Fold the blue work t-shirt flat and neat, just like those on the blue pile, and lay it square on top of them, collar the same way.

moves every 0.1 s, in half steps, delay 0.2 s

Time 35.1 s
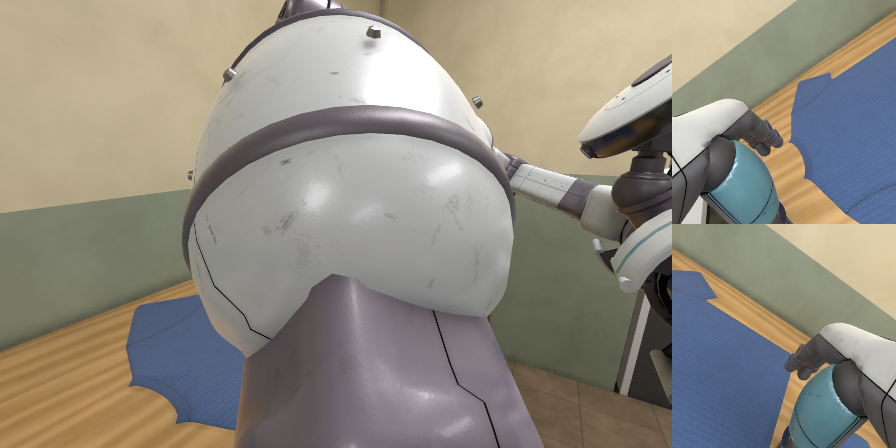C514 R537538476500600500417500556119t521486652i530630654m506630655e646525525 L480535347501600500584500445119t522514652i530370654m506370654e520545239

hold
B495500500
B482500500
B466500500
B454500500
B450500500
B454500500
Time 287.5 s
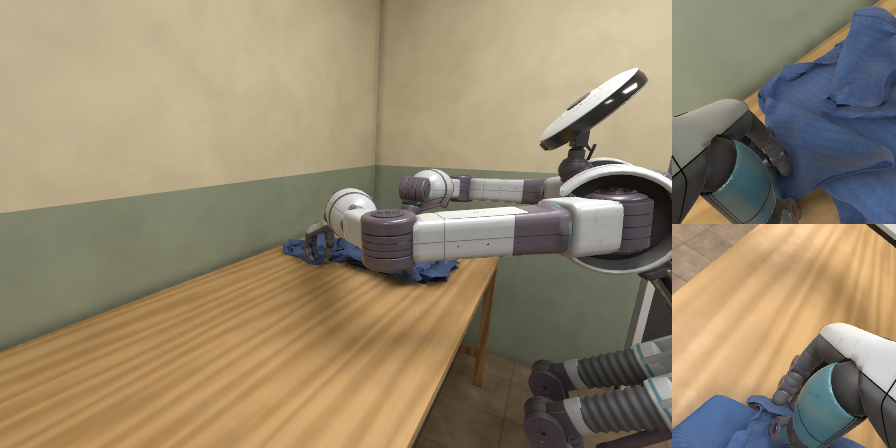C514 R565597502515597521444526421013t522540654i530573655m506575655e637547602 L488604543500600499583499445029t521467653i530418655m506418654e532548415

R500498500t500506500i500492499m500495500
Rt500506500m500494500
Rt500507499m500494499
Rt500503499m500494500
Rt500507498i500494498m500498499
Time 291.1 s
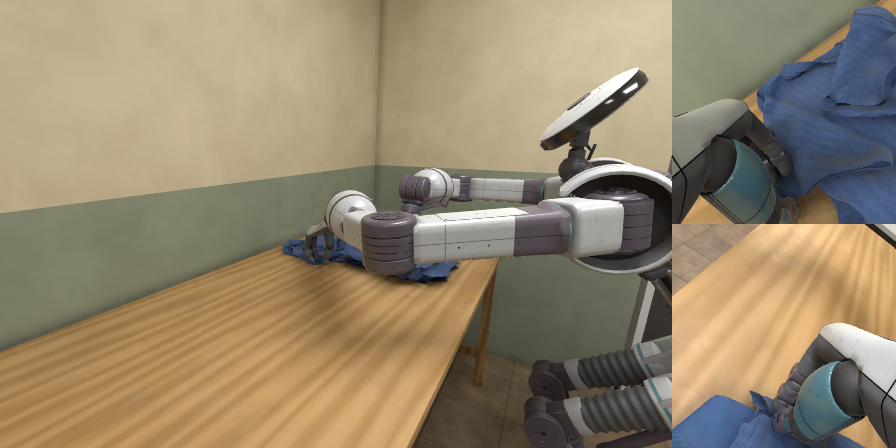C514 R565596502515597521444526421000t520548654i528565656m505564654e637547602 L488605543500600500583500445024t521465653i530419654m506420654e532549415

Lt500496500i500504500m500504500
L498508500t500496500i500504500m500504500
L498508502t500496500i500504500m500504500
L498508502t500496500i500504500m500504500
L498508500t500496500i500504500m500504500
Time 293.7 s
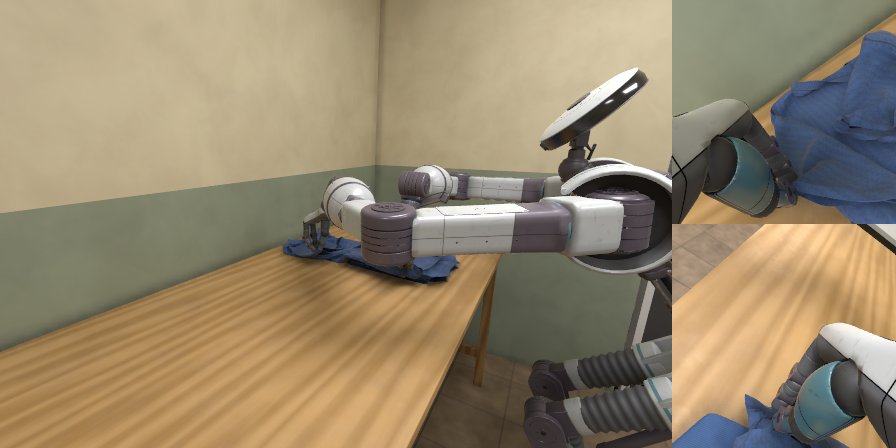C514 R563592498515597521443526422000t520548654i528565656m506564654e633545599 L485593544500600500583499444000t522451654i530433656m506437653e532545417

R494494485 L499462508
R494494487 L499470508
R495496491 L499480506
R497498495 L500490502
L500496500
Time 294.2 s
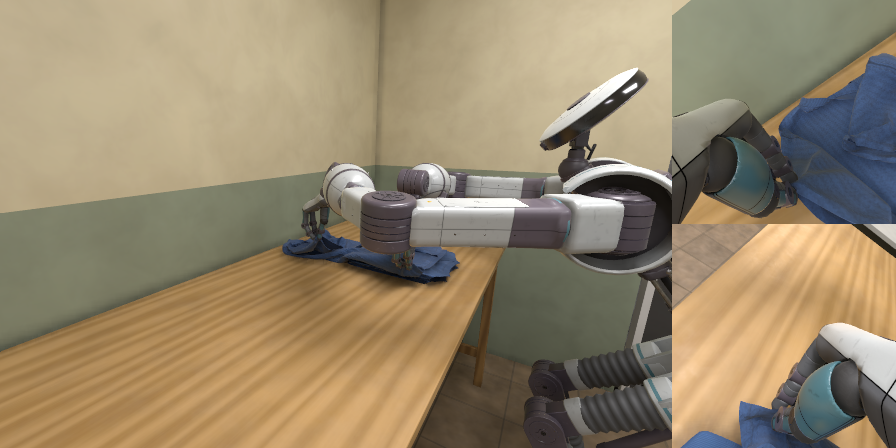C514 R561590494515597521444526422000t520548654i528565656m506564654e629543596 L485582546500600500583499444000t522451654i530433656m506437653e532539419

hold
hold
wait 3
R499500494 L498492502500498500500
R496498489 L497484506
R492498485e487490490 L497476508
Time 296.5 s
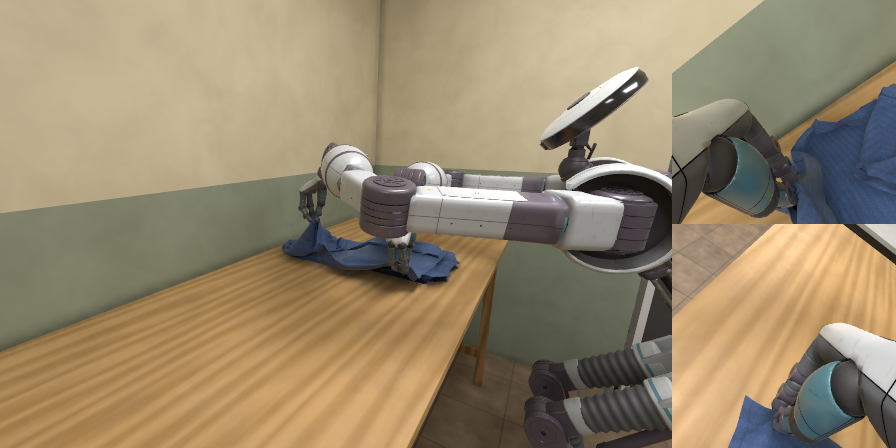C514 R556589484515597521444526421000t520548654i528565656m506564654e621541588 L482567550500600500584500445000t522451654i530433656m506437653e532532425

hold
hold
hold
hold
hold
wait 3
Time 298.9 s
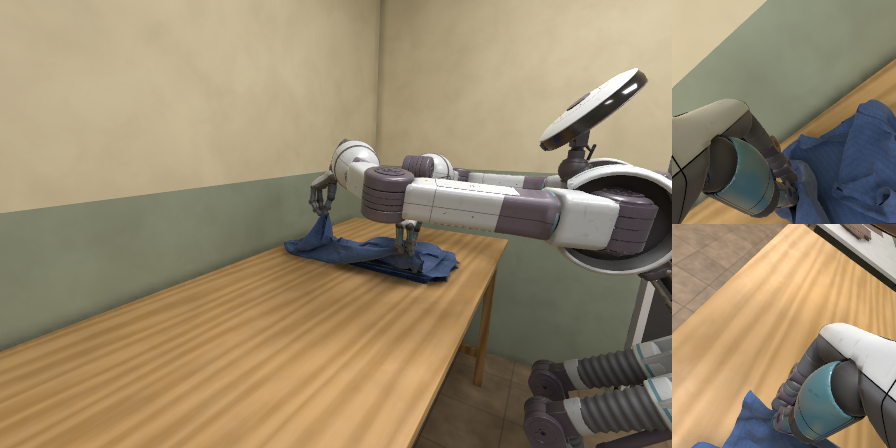C514 R562578493510598514443517420000t520548654i528565656m506564654e632540599 L491564565495600493584500445000t522451654i530433656m506437653e534528442

R529488545489500506500 L533528548491500505500e516500555
R531494545489500506500 L533534548491500507500e517506557
R530500543489500508500 L531536545493500507500e516508551
R530506543489500508500 L529536545493500507500e518508551
R530514543489500506500 L528538543491500505500e520512552
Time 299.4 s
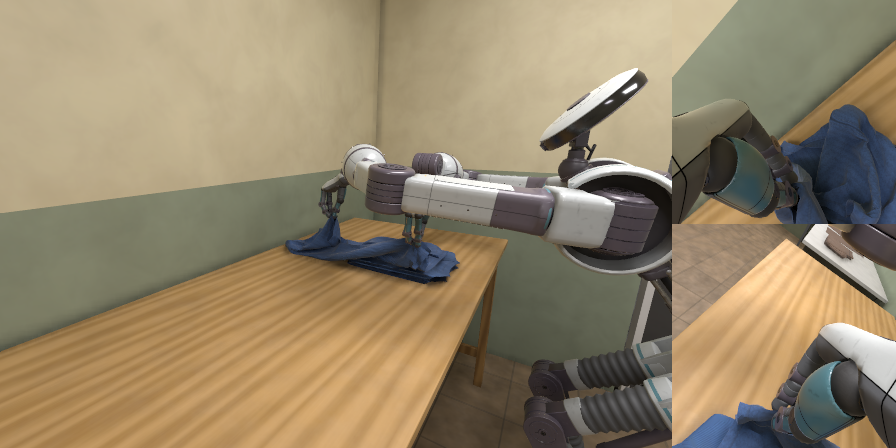C514 R570575504503600505442506419000t520548654i528565656m506564654e649544611 L500570578491598485584500445000t522451654i530433656m506437653e538527457

R528518543489500506500 L523536544493500505500e522510554
R526526539489500506500 L519538544493500505500e524514554
R523526534491500505500 L515538543493500505500e526512555
R521526532493500505500 L512536538493500505500
R520526527493500505500 L509536534495502505500
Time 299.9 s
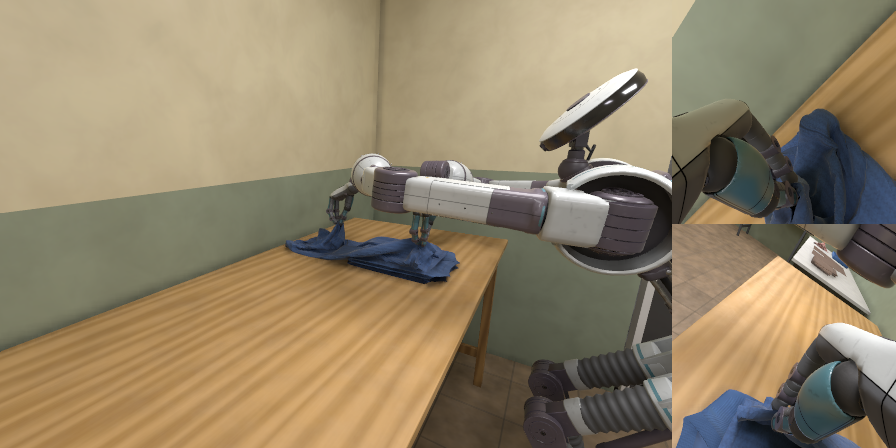C514 R578579515496600494442493419000t520548654i528565656m506564654e669553620 L506580590486597478584500445000t522451654i530433656m506437653e544530472

R516526525493500503500 L505532531495502503500
R513528520495500503500 L501528531497500504500
R511526518495500503500 L496524528497500504500
R512522516 L492524523497500504500
R510520512498500502500 L493520521
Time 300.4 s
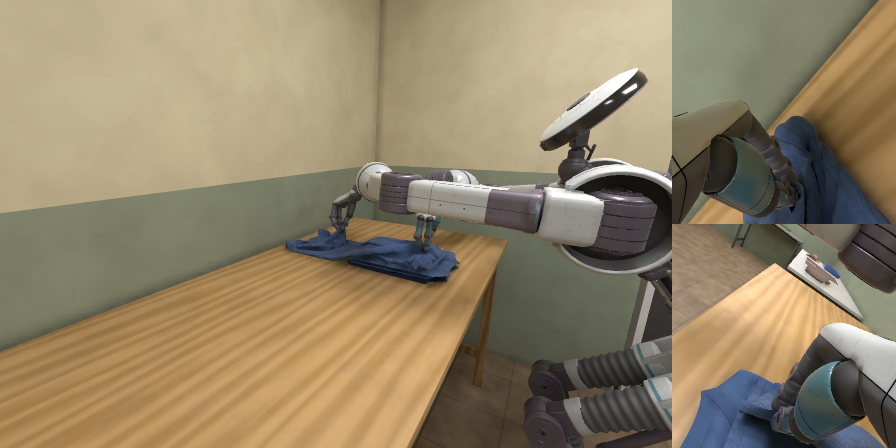C514 R582586522491599488442485420000t520548654i528565656m506563654e683560623 L508589599483595474584500445000t522451654i530433656m506437653e550534484

R507516509498500502500 L493516517498500502500
R505510505 L494508509
hold
hold
hold
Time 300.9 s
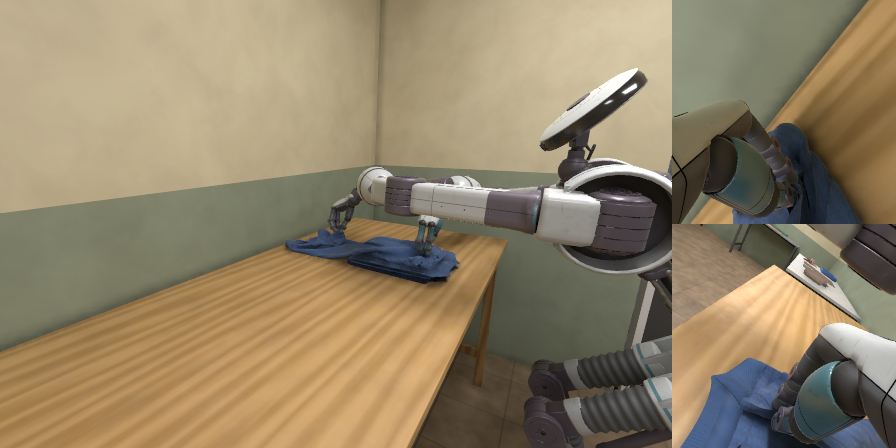C514 R585591525490598486443483420000t520548654i528565656m506563654e689564624 L506594604481594471584500445000t522451654i530433656m506437653e555537491

hold
hold
L500500502
L500500502
hold
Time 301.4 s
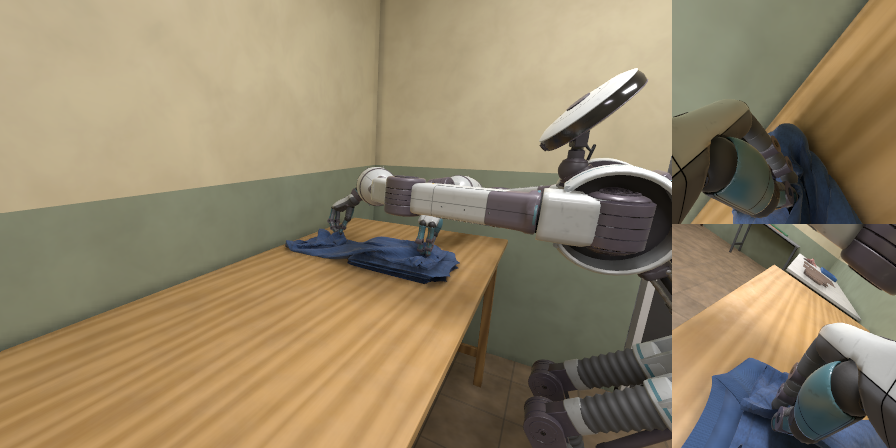C514 R585591525490598486443483420000t520548654i528565656m506563654e689563624 L506594604481594471584500445000t522451654i530433656m506437653e555537491

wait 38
R496498497 L499500496
R491498493 L498500489
R490496488 L495500483
R488496484 L493500481500500498500
R486498484 L493498481e487492480
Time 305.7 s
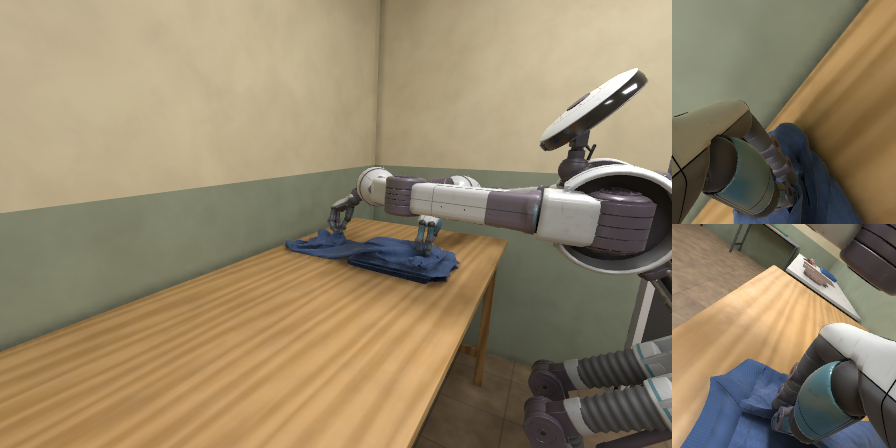C514 R584590524490598486443483420000t520548654i528565656m506563654e688564623 L506594603481594471584500445000t522451654i530433656m506437653e554537490

R486500484 L495500483
R488500486 L495502483
R490502486e484498497 L494508485
R490508488e486500498 L494512487
R492512489500498502500e490504496 L496516489
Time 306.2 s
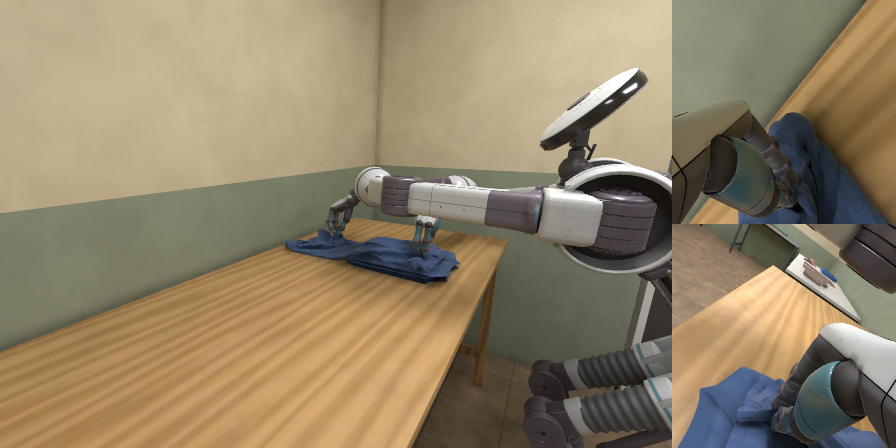C514 R580590520490599486443483420000t520548654i528565656m506563654e682564622 L504594598481594471583500445000t522451654i530433656m506438653e551536485

R493512493 L495516493
R495510495 L497512495
L498510498
R500502498
L500500500
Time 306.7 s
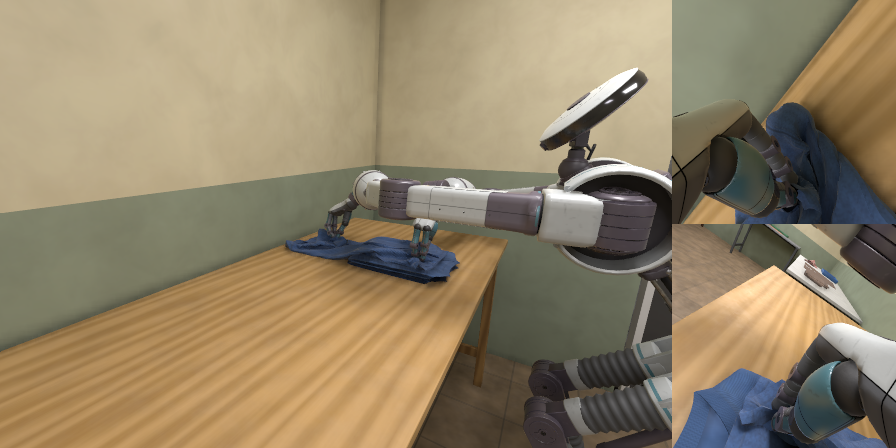C514 R578592518489598486443482419000t520548654i528565656m506563654e679565621 L503598596482594471584500445000t522451654i530433656m506438653e549538483

hold
hold
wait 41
R498494498500500498500 L494484497502500500500
R499486496 L491470494504500499500
R497482493502502498500 L485458492505500497500
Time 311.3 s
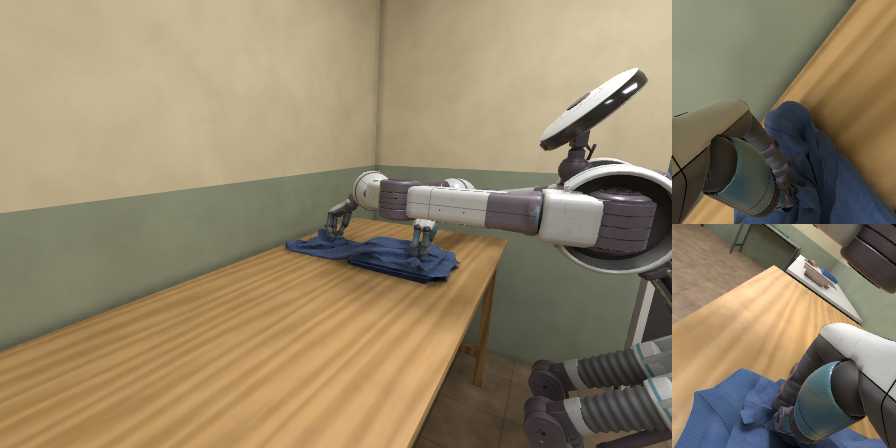C514 R578593517490598486443482420000t520548654i528565656m506563654e679565621 L503598596482594471584500445000t522451654i530433656m506438653e549538482

R495480491505502497500 L483456489505502497500
R495478491505500497500 L480450487505500497500e490472476
R494478489505500497500 L478450482505500497500
R492478487505500497500 L475450478507500495500
R490478484507500497500 L470450473509500495500
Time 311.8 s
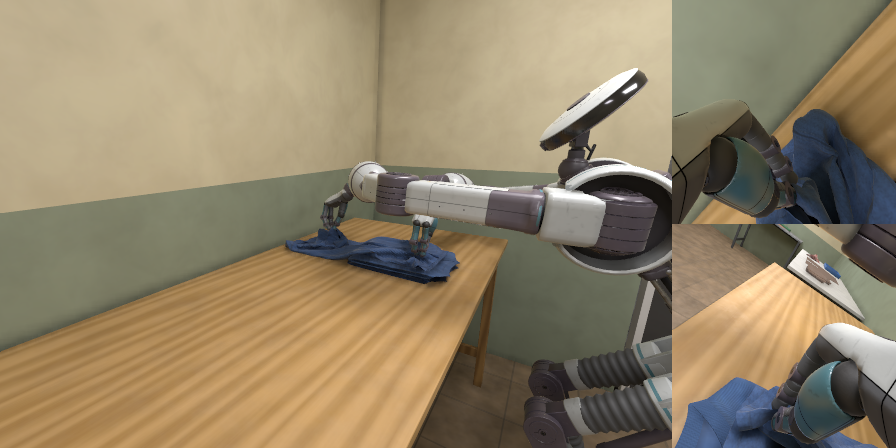C514 R577587516492599489442486419000t520548654i528565656m506563654e675561620 L498586593484596476583500445000t522451654i530433656m506438653e547534478

R489482480507500495500 L463452468509500493500
R485482477507500495500 L462452461509500493500
R482482475507500493500 L455452452509500493500e479484444
R480484471509500493500 L448454445511500492500e477482440
R479486466509500493500 L443458436511500492500e476492433
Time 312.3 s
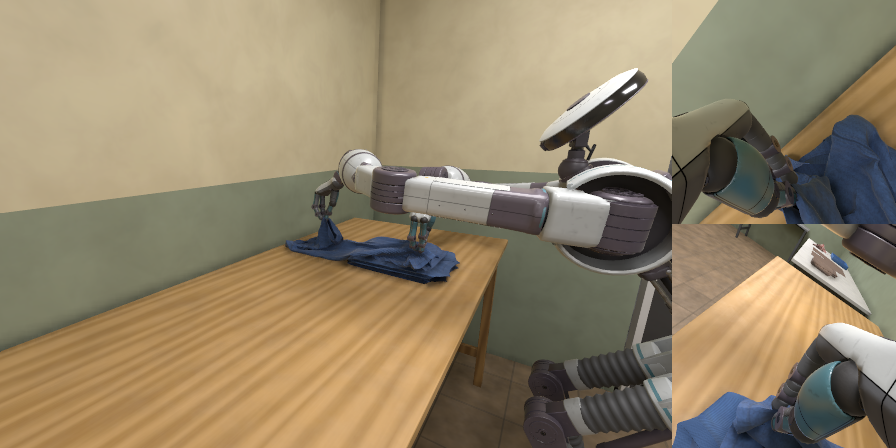C514 R574582511496600494442493419000t520548654i528565656m506563654e665556618 L489573585489598484583501445000t522451654i530433656m506438653e542529468

R477488464511500494500e442466472 L442468432511500492500e475498429
R479494464511500494500e444468471 L442482430511500492500e479506428
R477498466509500493500e446474469 L444492430513500492500e481512428
R479506466509500493500e446482467 L445510426511500492500e483522428
R477508466509500493500e447482465 L445516426511500492500e485524429
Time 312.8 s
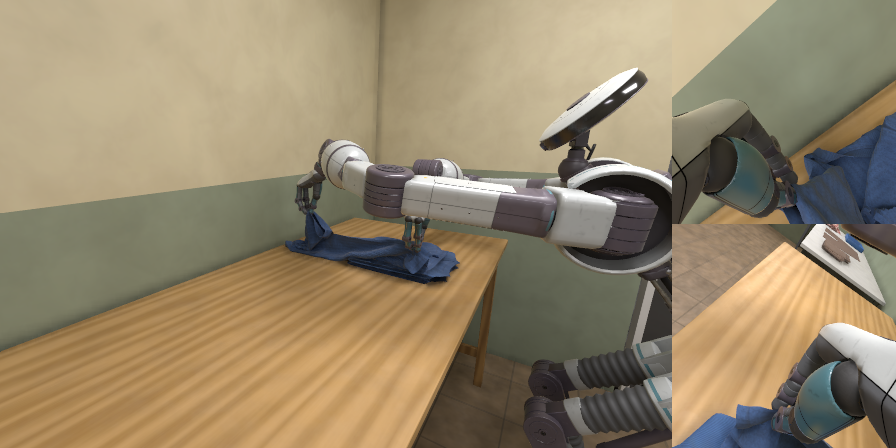C514 R569579502503600504442505419000t520548654i528565656m506563654e649548611 L475564567496600495583501444000t522451654i530433656m506438653e536527450

R477512464509500495500e451484466 L445522426511500492500e489526431
R479512466509500495500 L447528427511500492500e490528436
R483512469509500495500 L452528432511500492500
R482514473507500495500 L455532436509500493500
R484516475507500497500 L458534443509498493500
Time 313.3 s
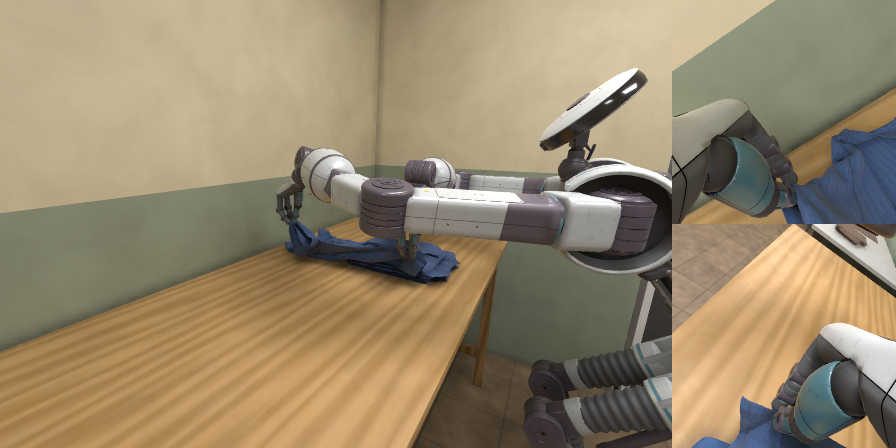C514 R563582493509599512443515420000t520548654i528565656m506563654e635544601 L460570547503600506583501444000t522451654i530433656m506438653e532534430

R485518477507500497500 L464538446509498493500
R487518480505500497500 L467540452509500495500e500524460
R489520482505500497500 L471544455507500495500
R491522482 L474544459507500495500
R490520484502500498500 L477546466507500495500
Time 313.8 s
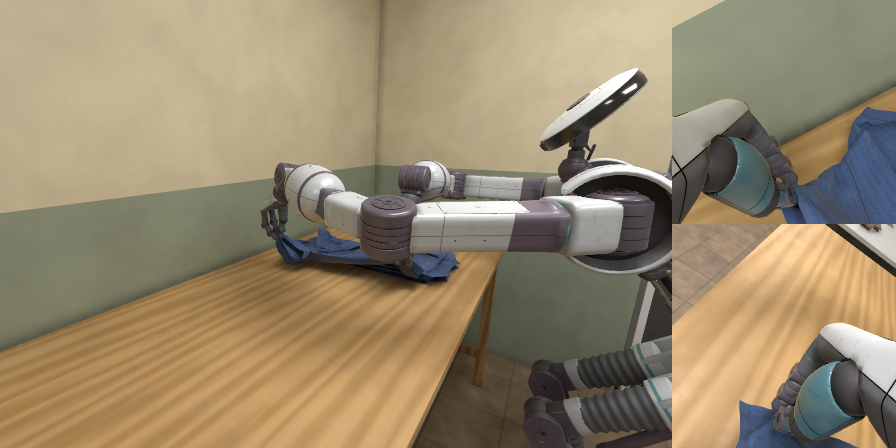C514 R559587487513598518443522421000t520548654i528565656m506563654e626543594 L450580533509599514583501445000t522451654i530433656m506438653e532542418

R492518489502500498500 L478542470507500497500
R494518489502500498500 L482538473505500497500
R495516491 L485534477505500497500
R497514493502500500500 L488528484
R499508496 L494516489
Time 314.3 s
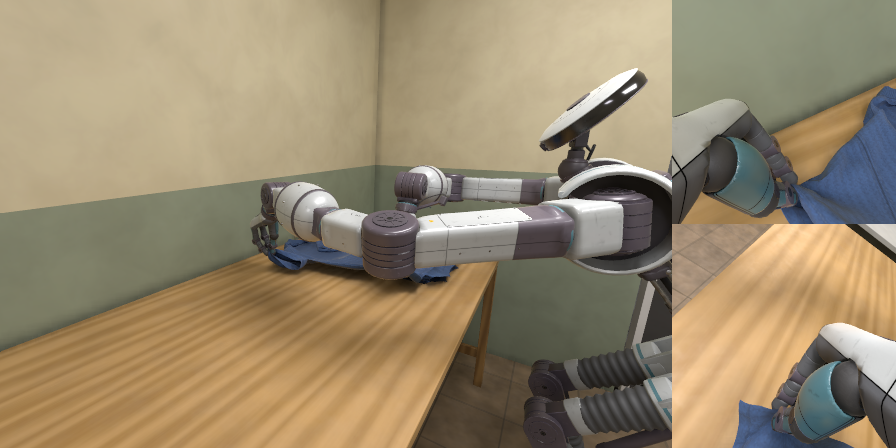C514 R557592483515597520444525421000t520548654i528565656m506563654e622544589 L445591524513597520583500445000t522451654i530433656m506438653e532549412

L499506496
R500500500
hold
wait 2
R504492503e503490505 L501488504498500500500
R505486507498500500500e509488509 L503476509496500501500
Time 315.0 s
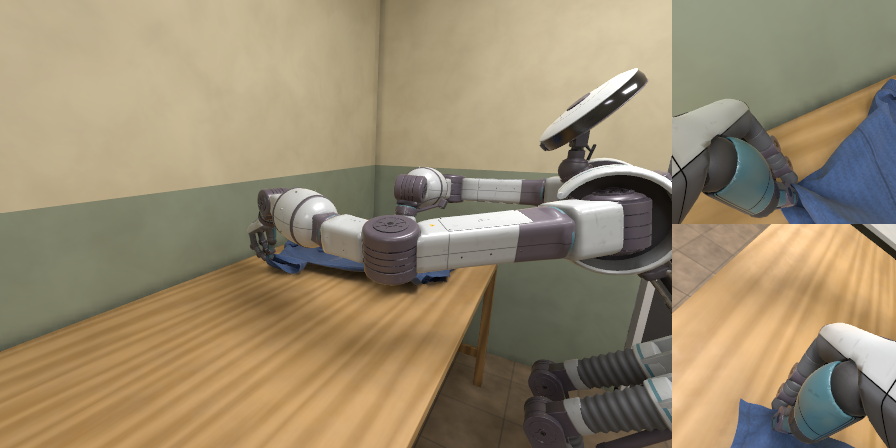C514 R556593483515597521444526421000t520548654i528565656m506563654e621545588 L444594523513597520583501445000t522451654i530433656m506438653e533552410

R507482509496500501500 L506468513495500503500
R507484509 L510468516495500503500
R507486509497500504500 L511466518495500503500e496474512
R506484511495500503500 L513462520495500503500
R508482513495500503500 L516460525493500503500
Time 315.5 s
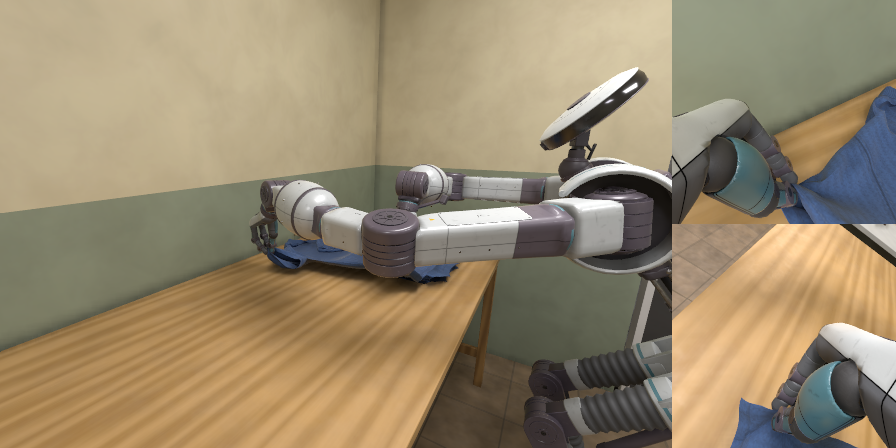C514 R558590484514597519444524421000t520548654i528565656m506563654e623544590 L445588525511598518583500445000t522451654i530433656m506438653e532548413

R510482516496500501500 L518460529493500503500
R511484518496500501500 L519460531493500505500
R511484518495500503500 L523460534493500505500
R513484520495500503500 L526462539493500505500
R515484523495500503500 L528462543493500505500
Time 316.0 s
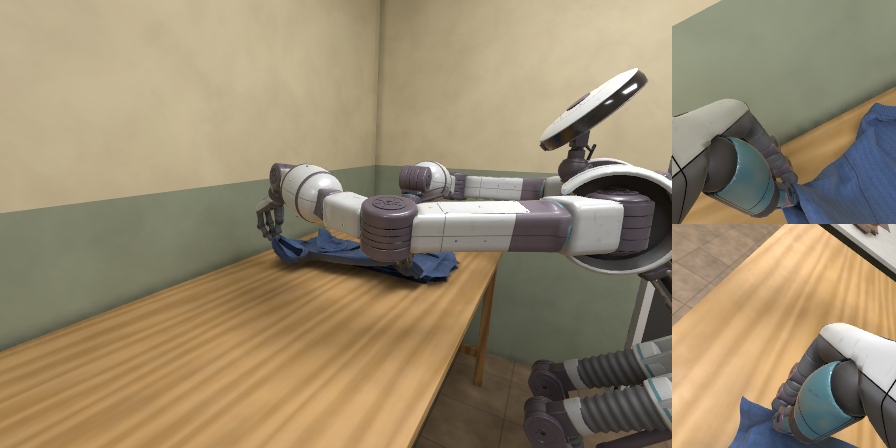C514 R560586488512598515443519420000t520548654i528565656m506563654e628544595 L449578532508599512584500445000t522451654i530433656m506438653e532541418

R517486523495500503500 L531466549493500505500e502470539
R516486525493500503500 L531468549491500505500e503468543
R516488527493500503500 L536470554491500505500e505472547
R518490529495500503500e538502528 L538476557491500505500e504476549
R520490529495500503500e540502529 L537480559493500505500e506480552
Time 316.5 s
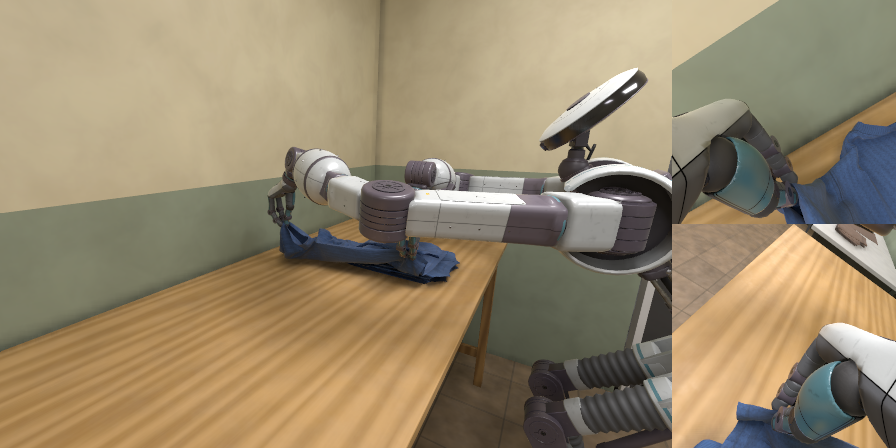C514 R564581494508599510443513419000t520548654i528565656m506563654e636545602 L456568543504600506584500445000t522451654i530433656m506438653e532534428

R520492529493500503500e540508527 L539484561493500507500e508482554
R519496531493500503500e542512527 L541492563491500507500e511484556
R519498531493500503500e544512527 L543496563491500505500e513484559
R519502531493500503500 L541500563491500505500e515490561
R518504529495500505500 L541506561491500507500e517492559
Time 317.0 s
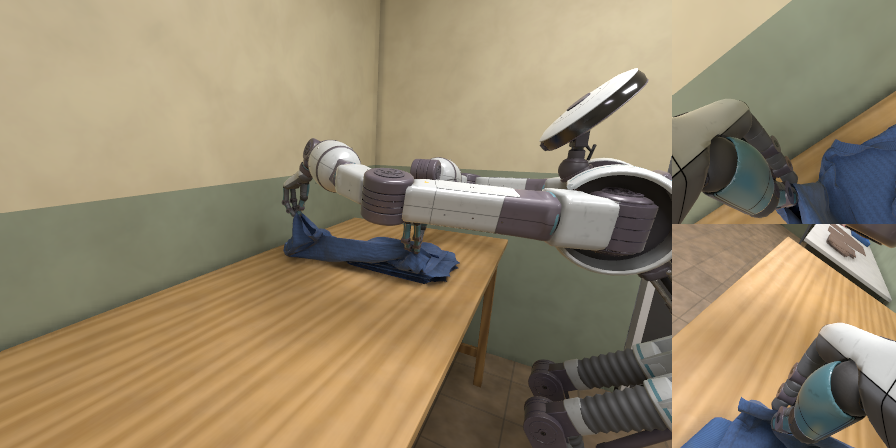C514 R569579502504600505442507419000t520548654i528565656m506563654e646547609 L467563559499600498584500445000t522451654i530433656m506438653e534529442

R518506527495500505500 L541516561493500507500e517494559
R518506527493500503500 L539516561493500507500
R518512525493500503500 L538528557491500505500
R514512527493502503500 L536530554491502505500
R514514525495500503500 L533532550493502505500
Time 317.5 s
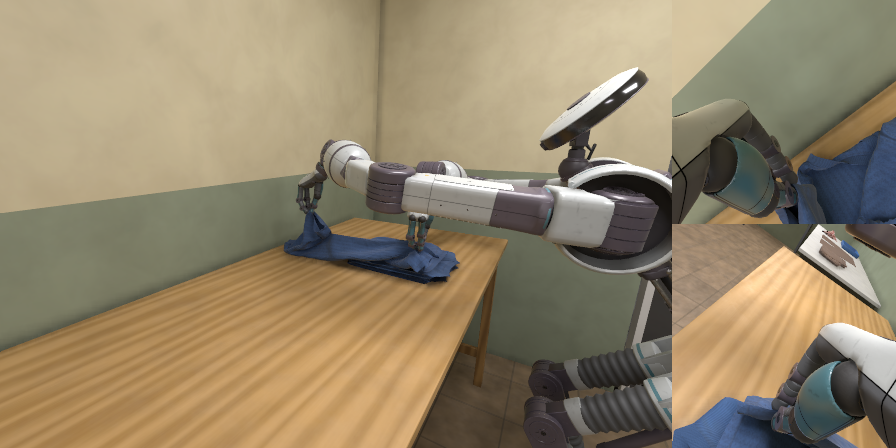C514 R574580509500600499442500418000t520548654i528565656m506563654e659551616 L477565576493599490584500445000t522451654i530433656m506438653e539527459

R513514520495500503500 L531534547493500507500e522502552
R513514518495500503500 L528536543493500507500
R511516518495500503500 L528538539493500505500
R508518515495500505500 L523542534493500505500
R508520513495500503500 L521542532495500505500
